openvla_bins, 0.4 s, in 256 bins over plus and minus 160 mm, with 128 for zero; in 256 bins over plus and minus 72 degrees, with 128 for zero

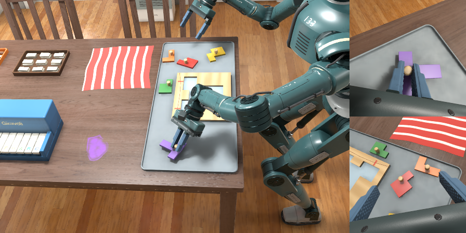R 69 -376 1596, -51 80 31, -54 -59 61, 110. L 7 106 1300, -41 87 28, -68 -49 54, 14. Base. Camera 1073, -8 -67 -74

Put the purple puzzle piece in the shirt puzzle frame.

128 128 128 128 128 128 255 137 87 147 131 161 164 0 128 128 128
